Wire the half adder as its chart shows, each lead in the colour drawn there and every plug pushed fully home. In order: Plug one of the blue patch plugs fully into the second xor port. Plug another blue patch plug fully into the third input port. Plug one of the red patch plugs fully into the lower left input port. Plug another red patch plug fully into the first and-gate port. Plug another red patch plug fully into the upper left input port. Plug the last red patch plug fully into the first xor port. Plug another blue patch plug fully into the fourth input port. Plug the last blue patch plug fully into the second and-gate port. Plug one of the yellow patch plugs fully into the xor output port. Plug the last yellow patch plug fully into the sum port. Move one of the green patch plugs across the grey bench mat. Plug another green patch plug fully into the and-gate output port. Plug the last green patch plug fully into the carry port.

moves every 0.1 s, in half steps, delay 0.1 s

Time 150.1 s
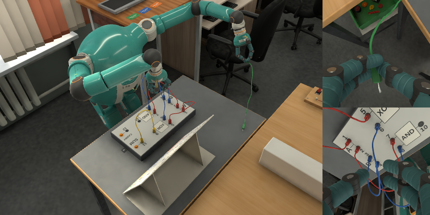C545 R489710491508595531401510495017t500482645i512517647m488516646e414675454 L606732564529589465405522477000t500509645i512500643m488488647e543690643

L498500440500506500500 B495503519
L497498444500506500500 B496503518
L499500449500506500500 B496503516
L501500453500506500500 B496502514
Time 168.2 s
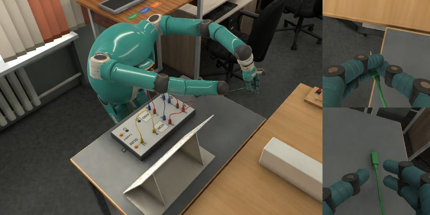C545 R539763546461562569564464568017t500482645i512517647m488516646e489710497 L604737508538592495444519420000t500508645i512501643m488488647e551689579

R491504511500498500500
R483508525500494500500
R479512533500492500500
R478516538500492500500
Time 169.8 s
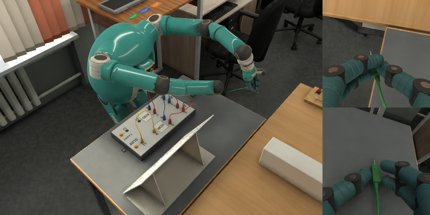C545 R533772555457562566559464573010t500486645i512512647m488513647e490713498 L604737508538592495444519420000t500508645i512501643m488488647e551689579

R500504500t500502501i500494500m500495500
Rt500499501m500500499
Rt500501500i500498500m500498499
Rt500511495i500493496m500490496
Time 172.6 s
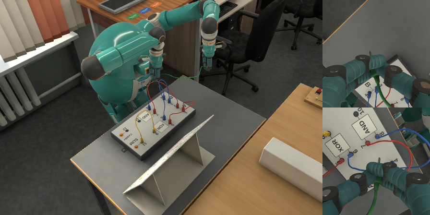C545 R480709507493600505468493595000t500492644i512496642m488512647e427656462 L544712526503600504508504400000t500507644i512504641m488488647e552668597

R415504431499474478500 L395488485492466516500
R415506431501474477500t500521488i500492495m500473486 L395490478491466514500e486482491
R418508431502474479500t500516492i500495498m500477489 L395494475489466513500e481478484
R419512433504474478500t500512494i500498499m500480491 L396496472488466511500e482488476
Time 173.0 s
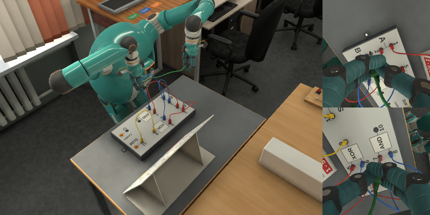C545 R462710492510599505450501586000t500492644i512496642m488511647e395668457 L520710522492600496533499406000t500507644i512504641m488488647e549664596

R421518436505474476500t500510496i500499500m500482492 L398496468485468511500e480490470
R426526440505472476500t500509496i500501500m500483493e374580562 L398502465487468509500
R436534446507472475500t500511495i500499499m500482492e395578567 L397502464487468509500
R446546453508472477500t500511495i500499499m500483493 L400508464487466509500t500480489i500509495m500528485
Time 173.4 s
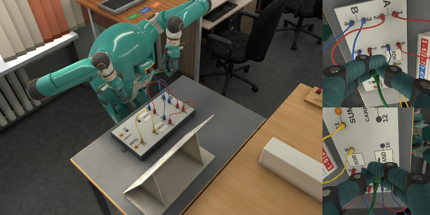C545 R445714478526596512434509575000t500491645i512498643m488511647e363685467 L497710515488598484556494417000t500507644i512504641m488488647e544660589

R462562465508472477500t500512494i500498499m500482492 L401508463483466507500t500477487i500511494m500530483
R479582478511472477500t500511495i500499500m500483493 L404516463483466507500
R495594494511474477500t500512494i500498499m500482492e473536537 L408522466482466506500
R508600504510476480500t500515493i500496498m500480491e485528521 L414528466484466505500
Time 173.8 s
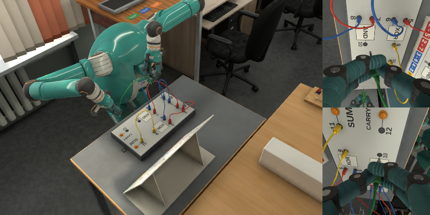C545 R439730471539588526422516560000t500491645i512498643m488511647e349698480 L475712507489595470575488435000t500507645i512504642m488488647e535655581

R512590506510482483500t500517491i500494496m500478489e491504511 L422536468484464505500
R510576507508488484500t500520489i500492495m500476487e498480507 L432546471482464503500
R510558507506494488500t500522487i500490494m500473486e498474501 L451566477481466501500
R509540506504500492500t500525485i500489493m500471484e502478499 L470584480483466500500e443508455
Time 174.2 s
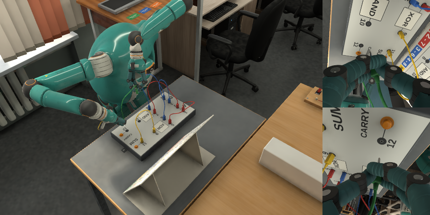C545 R441749473546581538417522552000t500491644i512497642m488511647e347699483 L458722500497590456590483459000t500507645i512504642m488488647e519649572

R504520502i500489494e500486500 L487596482483468500500e464538447
R501506502t500522487i500492495m500473485 L499606486484470499500e480564438
Rt500516492i500496498m500477489 L503590488483476497500e495578442
Rt500510496i500500501m500482492 L503576488485484496500e519606444
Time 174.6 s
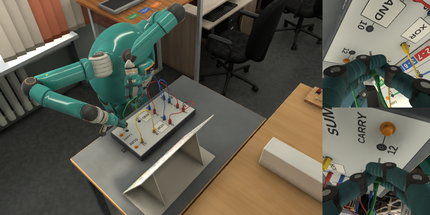C545 R442752473548579539418524552000t500492644i512496641m488511647e347696483 L456743496509584447596479483000t500507645i512504642m488488647e509656560

Rt500509496i500501501m500483492e502498499 L503558488488492497500e534618455
L503542488490496497500t500480489i500508495m500528484e529600472
L502524493494498499500t500482491i500506496m500526486e515558487
Lt500486494i500503498m500523488
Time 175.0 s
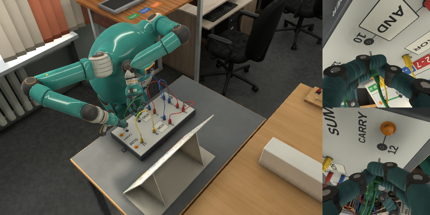C545 R442752473548579538418524552000t500491645i512497643m488511647e347696483 L457755494514579441597476490000t500507645i512504642m488488647e515679551

Lt500492497i500499500m500519491
L501500502499500498500
hold
hold
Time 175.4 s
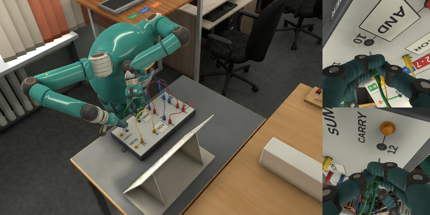C545 R442752473548579538418524552000t500491645i512497643m488511647e347695483 L457755494514578440597476491000t500509646i512502642m488488647e515681550

hold
R498510494504500502500 L501508502500500497500
R497518490506500505500 L502514506502500496500
R500520493505500504500e514482482 L501514504502500496500e500516493
R500516497504500502500e512480486 L498512501502500496500e501524492
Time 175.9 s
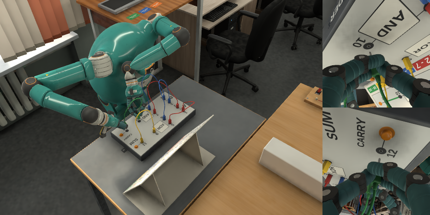C545 R442754472546579541418521553000t500491645i512497643m488511647e348695481 L457757494515579440596474491000t500509646i512502642m488488647e514681550

R500512500 L497510500e501526494
R500508500 L500508500e505524496
R500508500 L500508500e506522498
R500508500 L500510500e506524498
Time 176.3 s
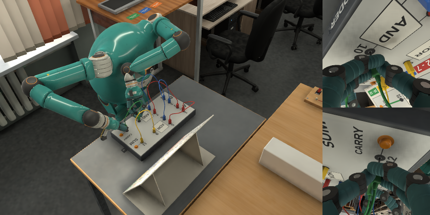C545 R442757472545579542418519553000t500491645i512497643m488511647e350692480 L457759494517579441596472490000t500509646i512502642m488488647e515687549

R500506500 Lt500488495i500502499e504514499
Lt500485493i500504498m500521490
Rt500514494i500497499m500482492 Lt500482491i500506497m500523488
Rt500517491i500495497m500479490 Lt500480489i500508496m500525487
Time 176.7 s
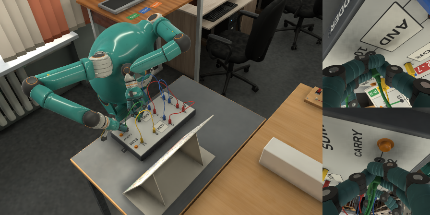C545 R442758472546579542418519553000t500490645i512497643m488511647e350692479 L457760495517579440596472490000t500509646i512503642m488489646e516690549

Rt500521488i500492495m500476488 Lt500476486i500510494m500528484
R501506502t500523486i500491494m500474486 L499506498t500475485i500511493m500529483e502510499
R502510503t500525485i500490494m500472485e508488494 L498510497m500529484e500524497
R502514503i500490494e510482493 L499516496t500476486i500510494e502530496
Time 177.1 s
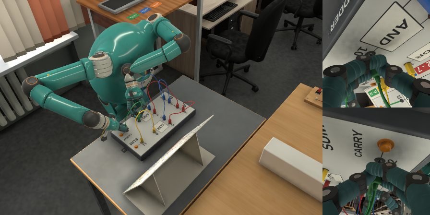C545 R442758472546579542418519553000t500491644i512496641m488511647e350692479 L457760494517579440596472491000t500508645i512504641m488489646e516690548

R501516502t500524486e509488491 L499520496e502532496
R498518501 L497520500e503532498
R497520500 L498522501e502532499
R499522498 L500526500e504534499
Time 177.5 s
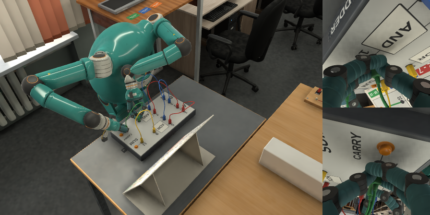C545 R442760472546578542418520553000t500492644i512495641m488511647e351689478 L456761494517578440596472491000t500508645i512505641m488489646e517696548

R500520500 L500522497e502530499
R500520500500500503500t500526484m500474487 L500524497t500473482m500525488e502532499
Le503530500
R500512500 L502518499e501528502
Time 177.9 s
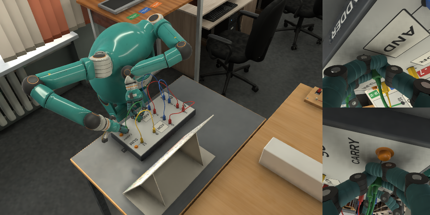C545 R442762472546578542418520553000t500492644i512495641m488511647e352690478 L456763494517578439596472491000t500508645i512505641m488489646e518702548

R498510501 L500514500e501524502
L500512500e500516500
R498510501
hold
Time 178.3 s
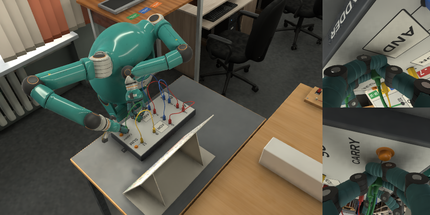C545 R442762472546578542418519553000t500493643i512495641m488511647e352689477 L456763494517578440596473491000t500508644i512505641m488489646e518705549

hold
R498506501t500513493i500495497m500486494 L499508498t500486493i500505497m500513495
R498502501t500499500i500499500m500499500 L499504498t500501500i500501500m500501500
Rt500499500i500501500m500501500 L500504500t500501500i500498500m500499500
Rt500498500i500503500m500502500 Lt500502500i500497500m500497500
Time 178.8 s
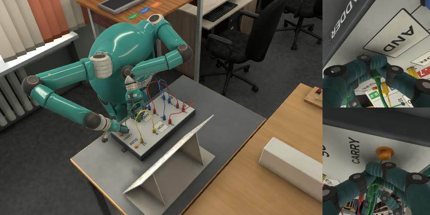C545 R442762472545579542418519553000t500491644i512495641m488512647e352689478 L456763494517578440596473491000t500510645i512505641m488488647e518705549

Rt500498499i500504500m500503499 Lt500502499i500495500m500497499
Rt500495500i500513502m500505499 Lt500505500i500487503m500495500
Rt500495501i500516504 Lt500506501i500484505m500495500
R499496498t500495502i500515505m500502500 L498496501i500486504m500497500
